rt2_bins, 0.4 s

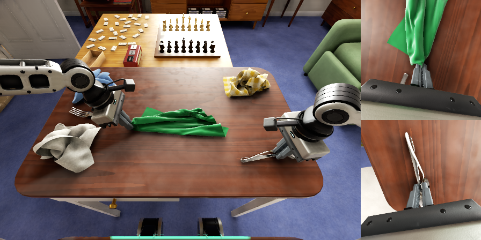R 309 -283 826, 0 0 -100, 99 12 0, 8. L 407 165 823, 0 -31 -95, -100 0 0, 2. Base. Head 0 54. Camera 112 0 1261, 58 0 -81, 0 -100 0

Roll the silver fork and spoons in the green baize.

0 128 128 128 128 127 128 196 128 128 128 128 128 128 204 128 128 128 128 128
